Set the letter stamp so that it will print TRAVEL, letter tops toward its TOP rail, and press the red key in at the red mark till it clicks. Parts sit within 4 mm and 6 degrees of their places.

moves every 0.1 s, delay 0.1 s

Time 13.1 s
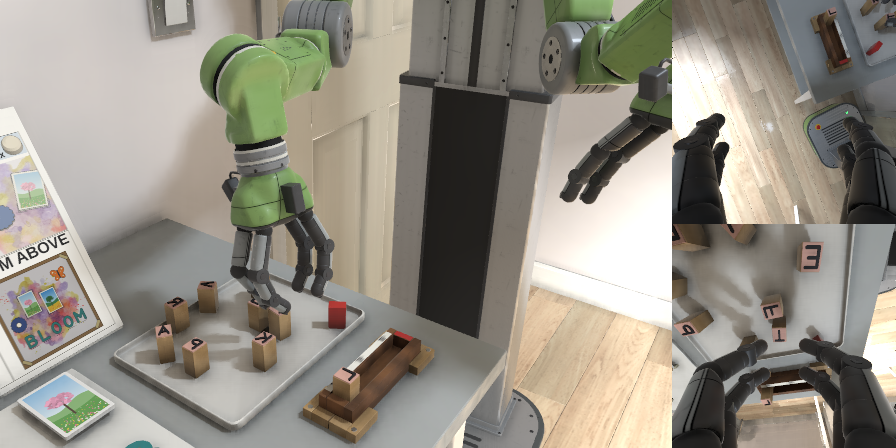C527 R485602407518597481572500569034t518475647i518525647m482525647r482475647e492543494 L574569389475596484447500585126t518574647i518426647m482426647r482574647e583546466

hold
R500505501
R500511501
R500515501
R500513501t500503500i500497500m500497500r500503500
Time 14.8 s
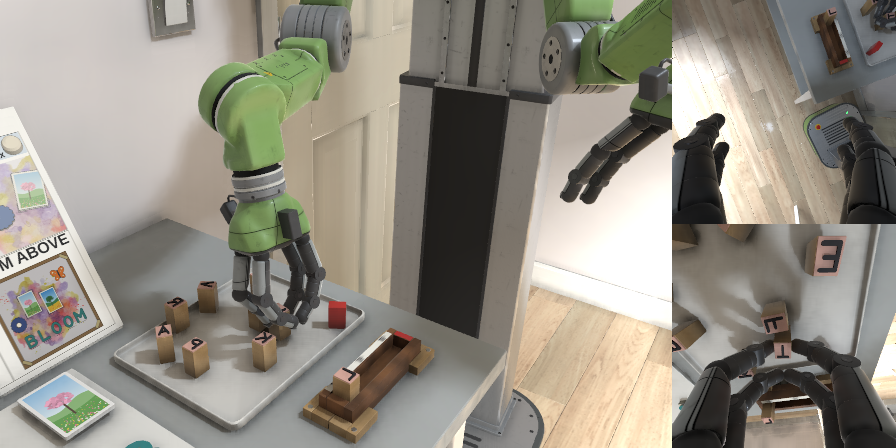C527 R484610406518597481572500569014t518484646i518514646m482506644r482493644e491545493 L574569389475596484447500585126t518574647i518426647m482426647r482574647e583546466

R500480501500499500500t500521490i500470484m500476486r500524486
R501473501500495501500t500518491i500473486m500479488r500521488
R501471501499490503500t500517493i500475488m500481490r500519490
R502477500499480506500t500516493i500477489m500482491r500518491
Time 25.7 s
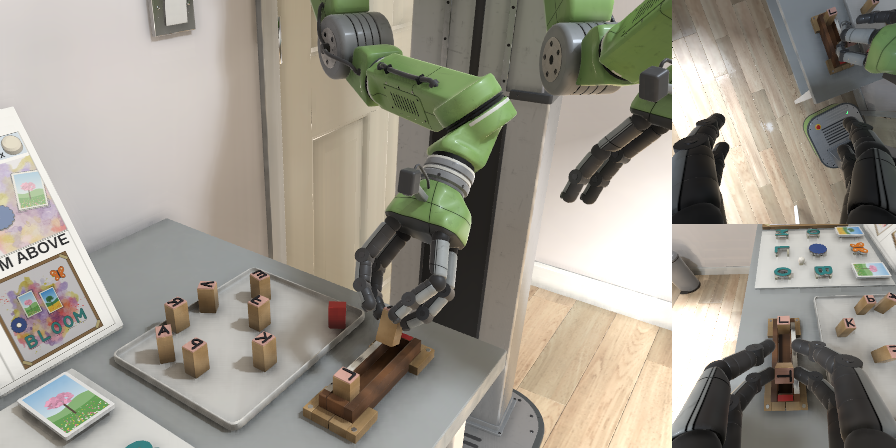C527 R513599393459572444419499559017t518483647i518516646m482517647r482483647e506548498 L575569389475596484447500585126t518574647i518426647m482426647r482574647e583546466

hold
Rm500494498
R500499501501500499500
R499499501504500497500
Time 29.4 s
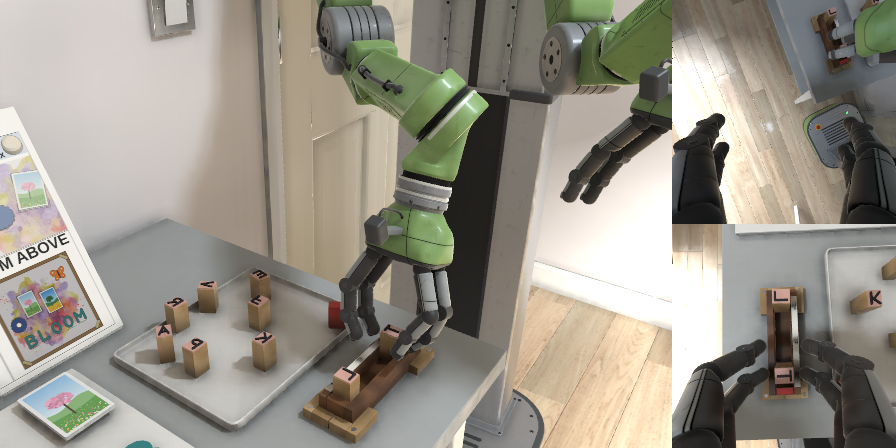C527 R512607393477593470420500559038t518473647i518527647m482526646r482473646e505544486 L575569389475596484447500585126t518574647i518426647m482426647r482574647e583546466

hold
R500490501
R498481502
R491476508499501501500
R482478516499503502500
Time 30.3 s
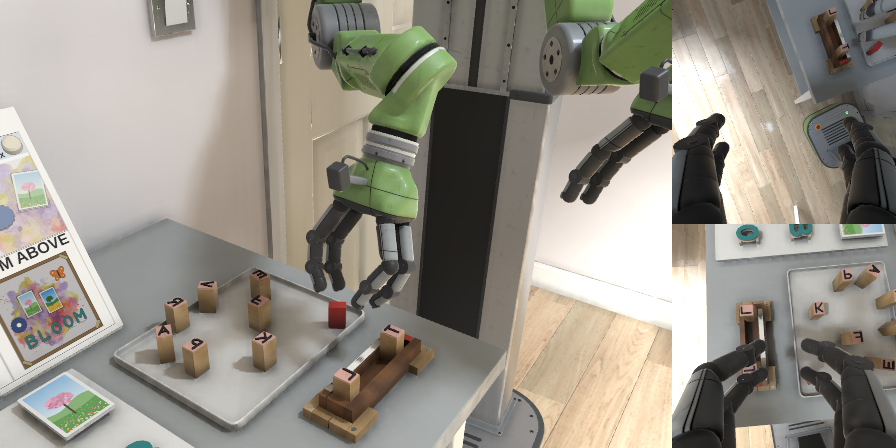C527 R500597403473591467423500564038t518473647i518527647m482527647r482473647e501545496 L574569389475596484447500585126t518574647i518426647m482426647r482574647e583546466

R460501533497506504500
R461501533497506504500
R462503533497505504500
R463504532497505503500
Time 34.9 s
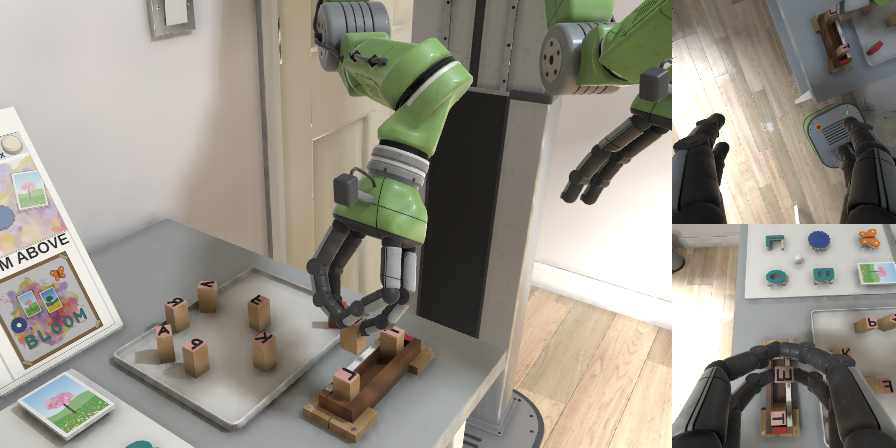C527 R502595380468585458419499559000t518492640i518502638m482515644r482484644e504542482 L575569389475596484447500585126t518574647i518426647m482426647r482574647e583546466

R500514502t500495501i500507503m500488495r500512495
R499508502t500489504i500515506m500498499r500503499
Rt500487505i500518507m500502501r500499501
Rt500503499i500497499m500484494r500516494
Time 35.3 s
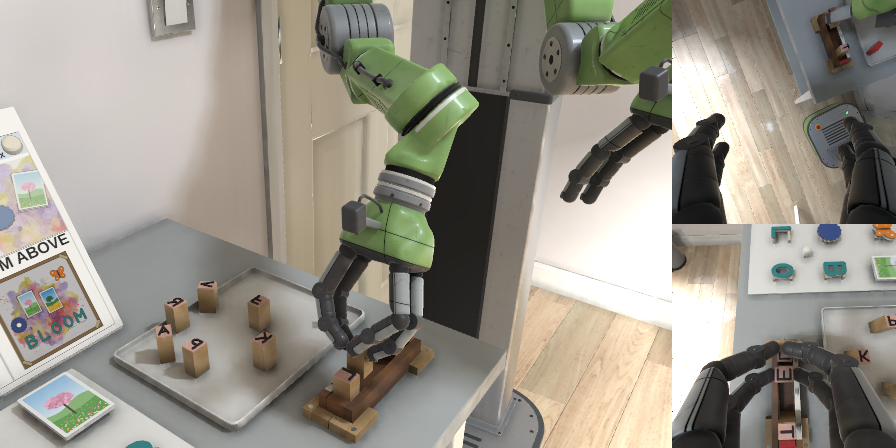C527 R503600379469585457419500559006t518486642i518508641m482517645r482483645e505543481 L574569390475596484447500585126t518574647i518426647m482426647r482574647e583546466

Rt500521489i500473484m500467482r500533482
R500500502t500529484i500462475m500459473r500541473
Rt500518490i500475483
Rt500510495i500485492m500466481r500533481
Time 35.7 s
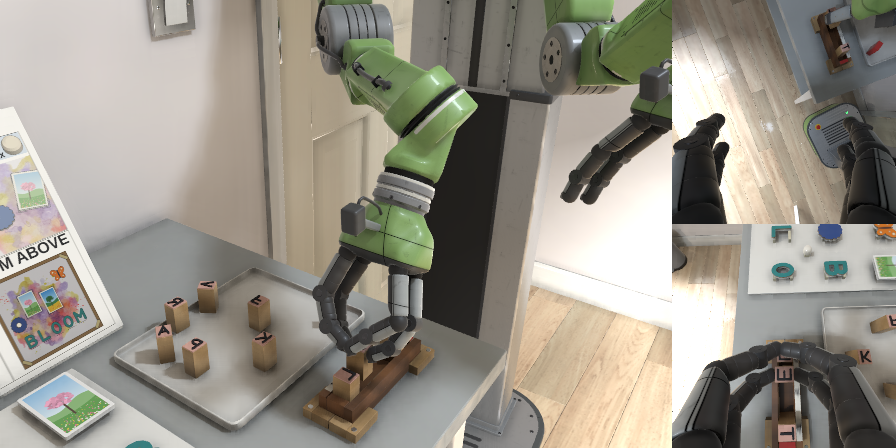C527 R503600379469585457419500559000t518492639i518502637m482516644r482484644e505543481 L575569389475596484447500585126t518574647i518426647m482426647r482574647e583546466

Rt500504498i500494497m500474487r500526487
Rt500498501i500502502m500483493r500517493
Rt500491503i500511505m500492497r500507497
Rt500486505i500519507m500502501r500498501
R499500501t500494502i500508503m500494498r500506498
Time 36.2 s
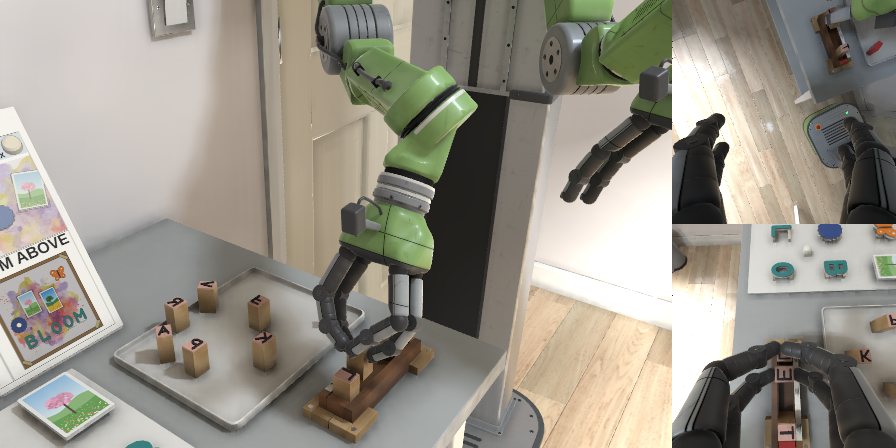C527 R503600379469585457419500559001t518489641i518506640m482516645r482483645e505543481 L575569389475596484447500585126t518574647i518426647m482426647r482574647e583546466

R498502501500501500500t500513495i500483492m500476489r500525489
R497505500t500528485i500464477m500460475r500540475
R497506500500501500500t500524486i500468478m500459473r500541473
R498506500t500514492i500481488m500463477r500537477
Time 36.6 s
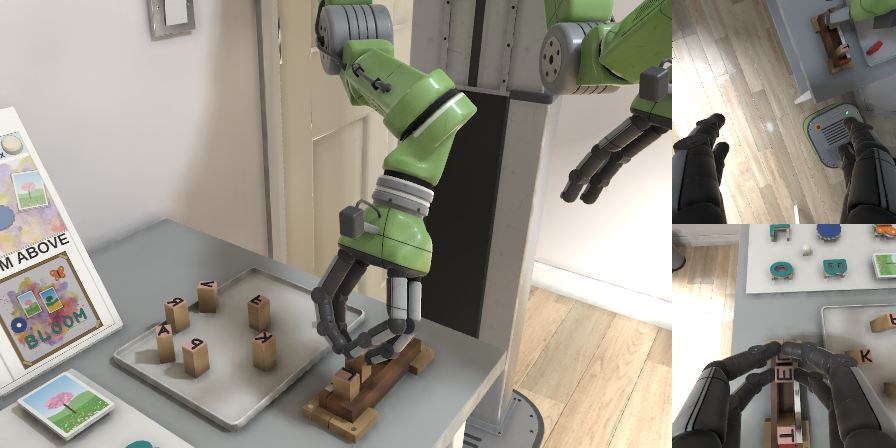C527 R502602379469585457419500559000t518492640i518503638m482516645r482484645e505543481 L575569389475596484447500585126t518574647i518426647m482426647r482574647e583546466

R499506500t500507497i500490495m500470484r500530484
R499508501t500501500i500498500m500479490r500522490
R499508501t500494502i500506503m500488495r500512495
R499507500t500488504i500515506m500497499r500503499
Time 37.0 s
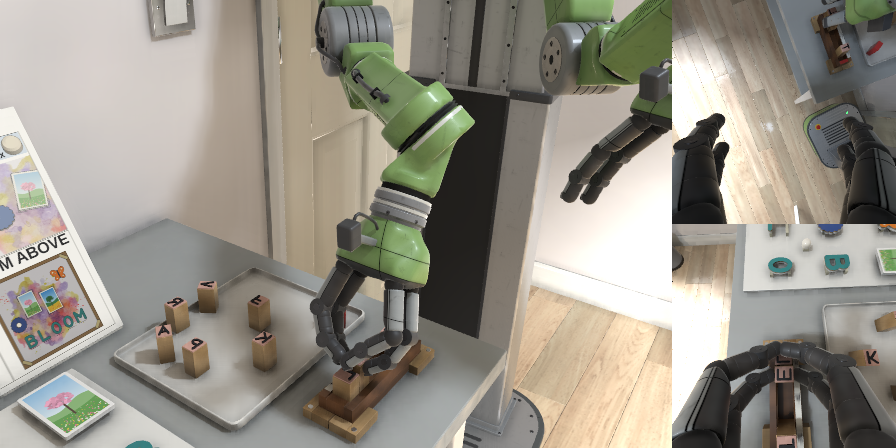C527 R502605378468585458420500560000t518491641i518503638m482516645r482484645e505543480 L575569389475596484447500585126t518574647i518426647m482426647r482574647e583546466

R499505501t500487504i500518506m500502500r500498500
R499503501t500503499i500497499m500485494r500515494
Rt500521490i500473485m500468483r500532483
Rt500529484i500462475m500459473r500541473
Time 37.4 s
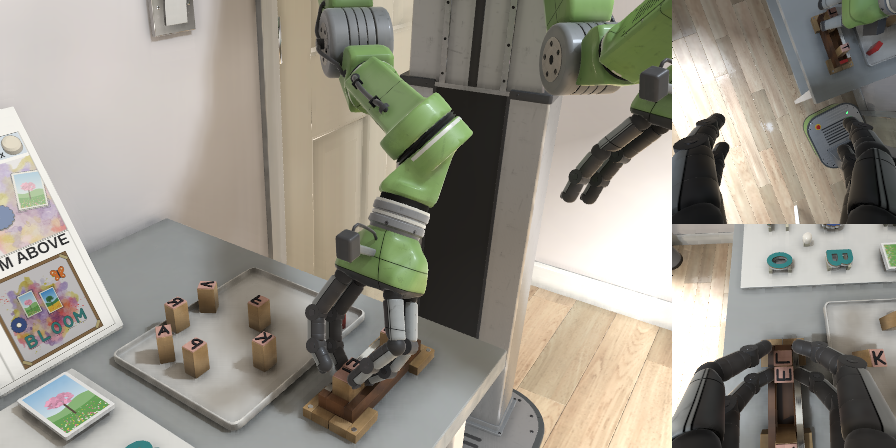C527 R501607378468585458420500560019t518481644i518516644m482517645r482483645e505544480 L575569389475596484447500585126t518574647i518426647m482426647r482574647e583546466

Rt500519490i500475483m500460474r500540474
Rt500511495i500485492m500467481r500534481
Rt500504498i500494498m500475488r500526488
Rt500498501i500501501m500483493r500518493
Rt500496501i500504502m500486494r500515494
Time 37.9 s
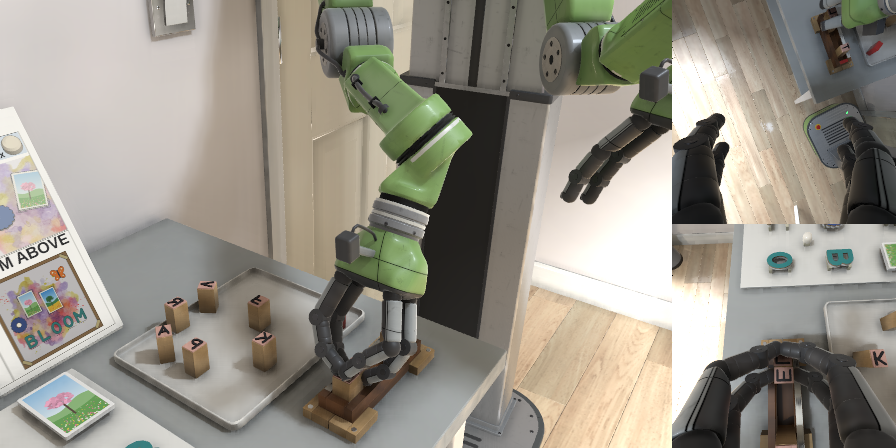C527 R501607378469585458420500560000t518491640i518503639m482515644r482484644e505544480 L575569389475596484447500585126t518574647i518426647m482426647r482574647e583546466

Rt500489503i500514505m500496498r500505498
Rt500482504i500523507m500508501r500493501
Rt500484504i500522506m500511502r500490502
Rm500511502r500489502
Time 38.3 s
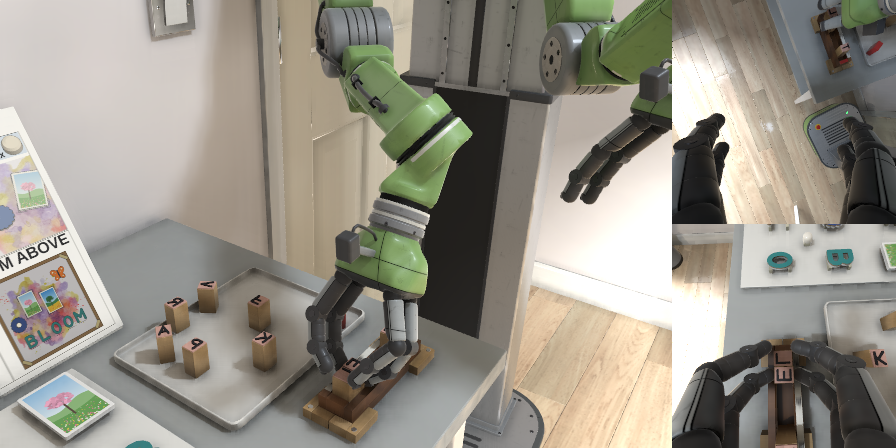C527 R501607378469585458420500560028t518476645i518520645m482520645r482480645e505544480 L575569389475596484447500585126t518574647i518426647m482426647r482574647e583546466

Rt500497501i500506501m500506501r500494501
Ri500501500
Rt500501500
hold
Ri500499500
hold
R500493501t500501501i500499500
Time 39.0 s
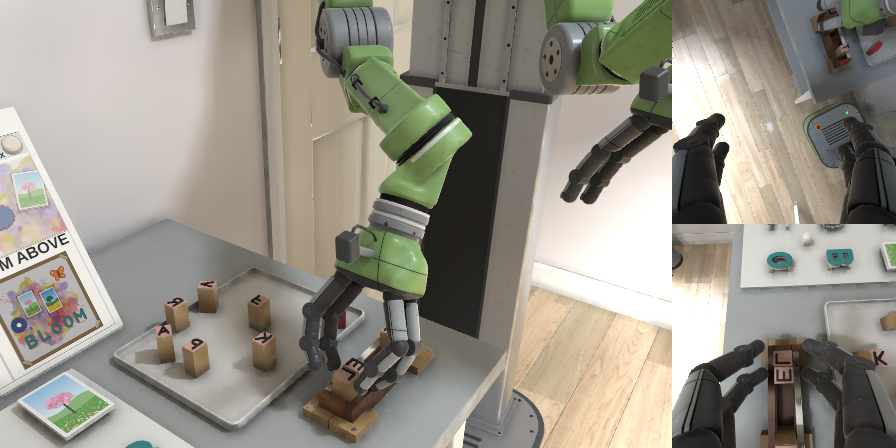C527 R501607378468585458420500560041t518472646i518528647m482528646r482472647e505544480 L575569389475596484447500585126t518574647i518426647m482426647r482574647e583546466

R499484501i500499500
R497478504500506496500
R492479508501516491500
R487483514501525487500
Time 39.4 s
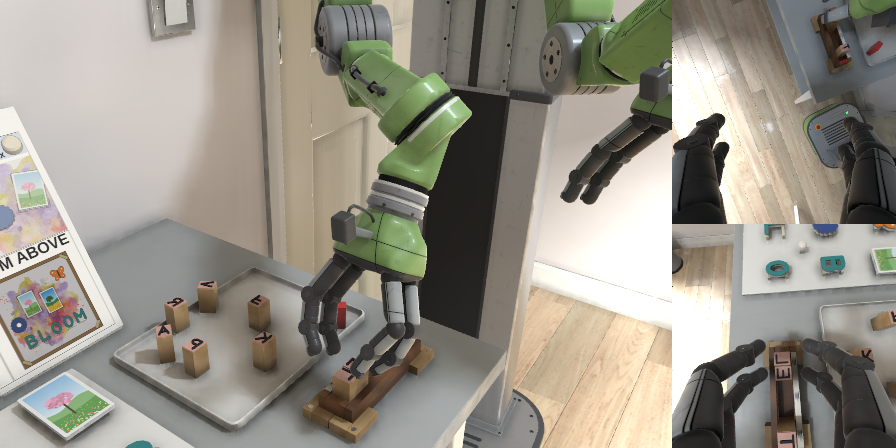C527 R501601379469586459423503564039t518472647i518527647m482528646r482472647e505543480 L575569389475596484447500585126t518574647i518426647m482426647r482574647e583546466

R482488518502530485500
R478493522503532484500
R477497523504533485500
R477499523504534487500
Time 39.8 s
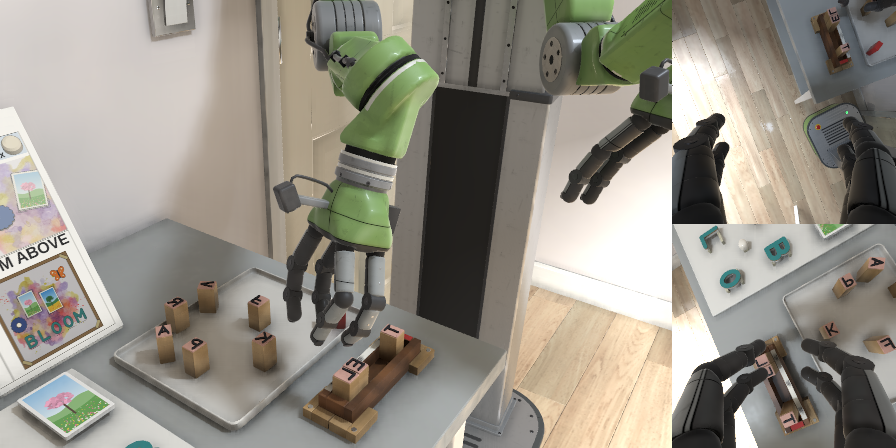C527 R493597386475593473457514589039t518473647i518527647m482528646r482472647e502541480 L575569389475596484447500585126t518574647i518426647m482426647r482574647e583546466

R477499523505535489500
R477500523505535490500
R478500523506535492500
R477501524507536494500
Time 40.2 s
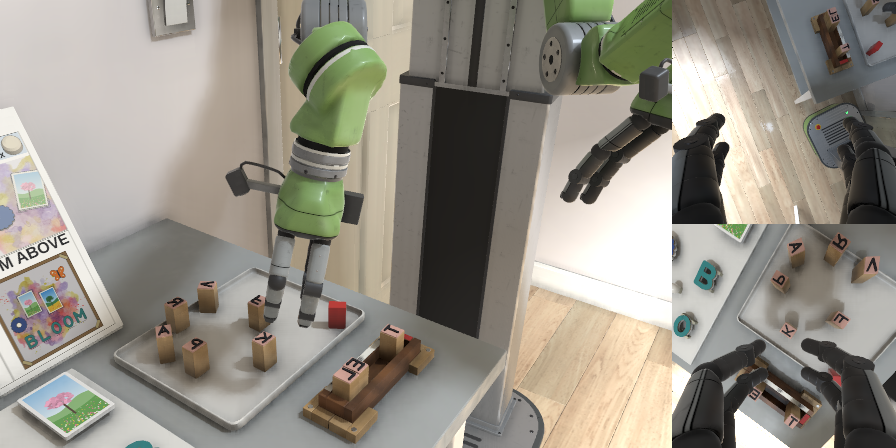C527 R484597396481598490506511599039t518473647i518527647m482528646r482472647e497541479 L574569389475596484447500585126t518574647i518426647m482426647r482574647e583546466

R477500523507536495500
R477500523507536496500
R478500523508535498500
R478501523509535499500
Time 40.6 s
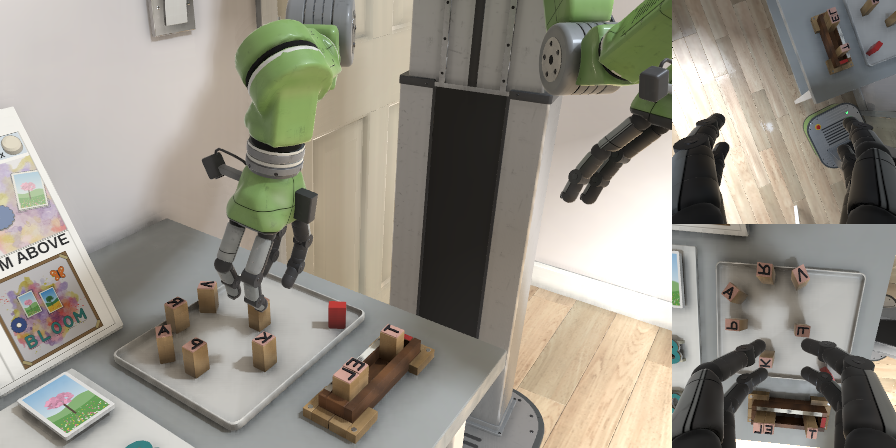C527 R476598405487599507554501584039t518473647i518527647m482528646r482472647e493539478 L574569389475596484447500585126t518574647i518426647m482426647r482574647e583546466

R477500523510535501500
R477501523510535502500
R478501523510534504500
R478502523511534506500
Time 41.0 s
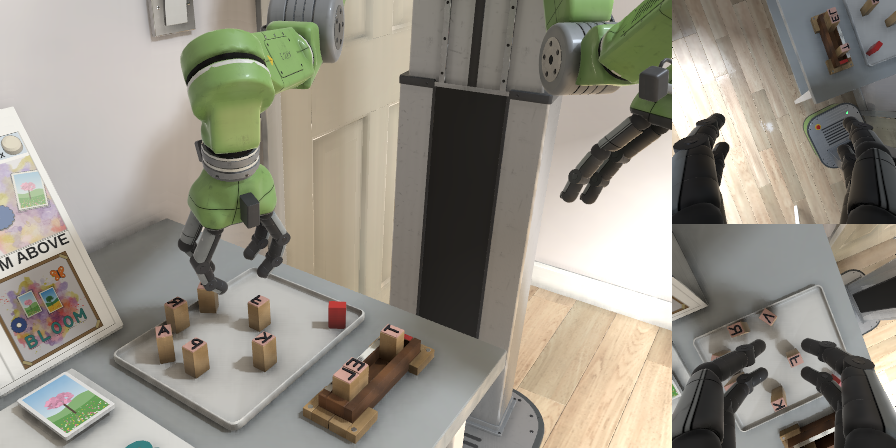C527 R467598415495597525588492548039t518473647i518527647m482528646r482472647e488537475 L574569389475596484447500585126t518574647i518426647m482426647r482574647e583546466

R478503523512533507500
R480504520511529507500
R484506516509524506500
R490507512506515505500
